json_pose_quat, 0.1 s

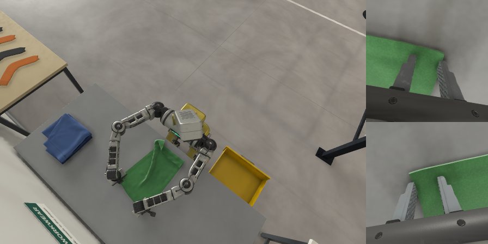R 561 -132 819, 0 0 -100, -98 19 0, 34. L 596 113 819, 0 0 -100, 100 -5 0, 34. Base. Camera 507 267 2217, -37 -21 -91, -61 79 6
{"right": {"position": [0.561, -0.132, 0.819], "rotation": [0.001, -0.636, 0.771, 0.002], "gripper": 0.034}, "left": {"position": [0.596, 0.113, 0.819], "rotation": [0.000, -0.726, -0.688, 0.001], "gripper": 0.034}, "base": [0.000, 0.000, 0.000]}

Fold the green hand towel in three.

{"right": {"position": [0.561, -0.132, 0.817], "rotation": [0.003, -0.637, 0.771, 0.000]}, "left": {"position": [0.596, 0.112, 0.817], "rotation": [0.000, -0.725, -0.688, 0.001]}}
